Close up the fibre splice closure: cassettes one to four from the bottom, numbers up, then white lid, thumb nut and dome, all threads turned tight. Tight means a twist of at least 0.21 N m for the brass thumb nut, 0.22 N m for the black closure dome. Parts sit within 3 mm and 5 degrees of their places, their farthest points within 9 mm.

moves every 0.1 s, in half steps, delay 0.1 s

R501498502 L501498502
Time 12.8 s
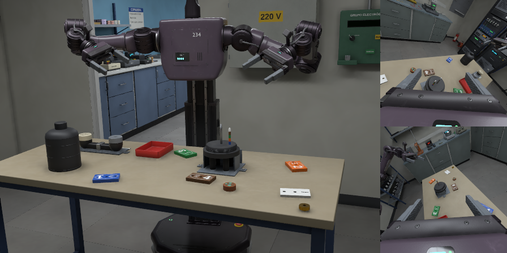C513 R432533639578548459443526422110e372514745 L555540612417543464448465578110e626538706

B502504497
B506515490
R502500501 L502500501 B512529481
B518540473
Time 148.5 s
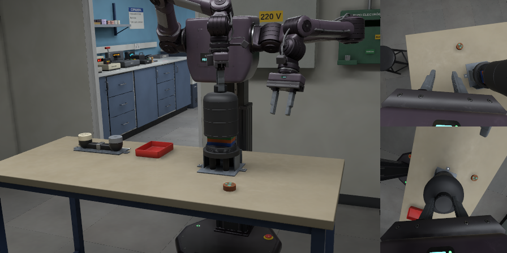C513 R526555611500600500505500400043e474466665 L571570578476591467419500559040e647506644

R498526502
R498520502
R499510504
hold
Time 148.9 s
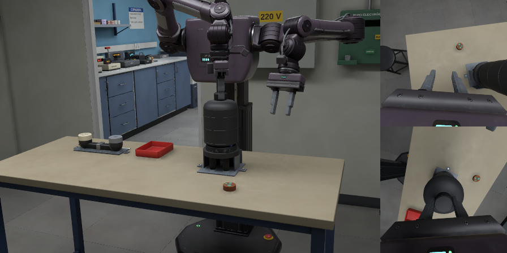C513 R525561611500600500505500400043e474469664 L571570578476591467419500559040e647506644

hold
hold
hold
R498500502
R498504502
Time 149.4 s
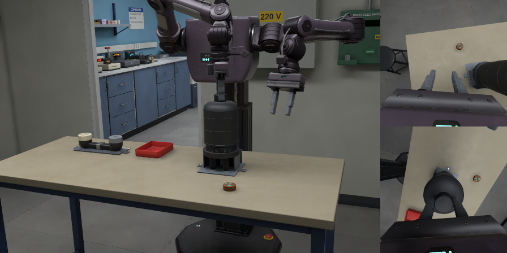C513 R525561611500600500505500400043e474469664 L571570578476591467419500559040e647506644

R499508504
R499508504
R499508504
R499508504
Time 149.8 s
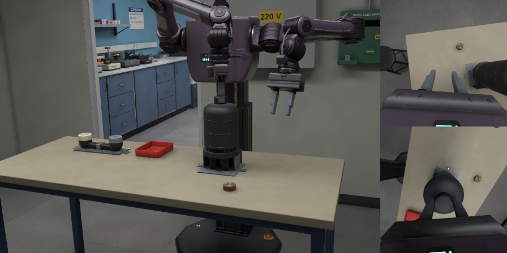C513 R525564611500600500505500400043e473470663 L571570578476591467419500559040e647506644

R499508504
R499506504
R498504502
hold
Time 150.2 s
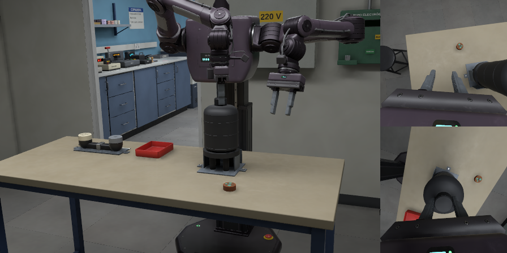C513 R526565611500600500505500400043e473471663 L571569579476591467419500559040e647506644

R498498502
hold
hold
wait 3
R499498504500528500500
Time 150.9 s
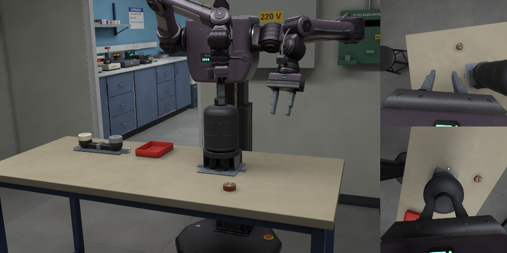C513 R526565611500600500505500400043e473471663 L571570578476591467419500559040e647506644

R499498504500558500500
R499498504500580500500
R499498504500594500500
R499498504500600498500
